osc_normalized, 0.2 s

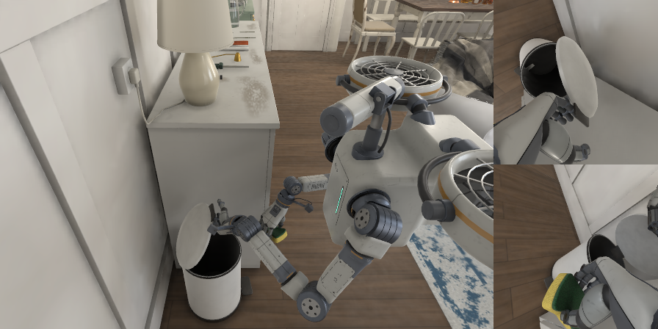R 243 -157 398, -3 -15 -99, 74 66 -12, 42, tips 16 12 125, 21 70 126, 4 68 126, -13 64 123, -27 64 109. L 460 -102 584, 33 -94 1, -24 -7 97, 49, tips 15 -14 125, 21 -78 126, 4 -79 125, -12 -80 122, -27 -82 109. Camera 384 665 1360, -2 -80 -60, -100 2 2

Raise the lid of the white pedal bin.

[0.000, 0.000, 0.000, 0.000, 0.000, 0.000, 0.44, 0.000, 0.000, 0.000, 0.000, 0.000, 0.000, 0.000, 0.000, 0.000, 0.000, 0.000, 0.000, 0.000, 0.000, 0.000, 0.180, 0.036, 0.110, -0.010, -0.016, 0.006, -0.02, 0.000, 0.000, 0.000, 0.000, 0.000, 0.000, 0.000, 0.000, 0.000, 0.000, 0.000, 0.000, 0.000, 0.000, 0.000]
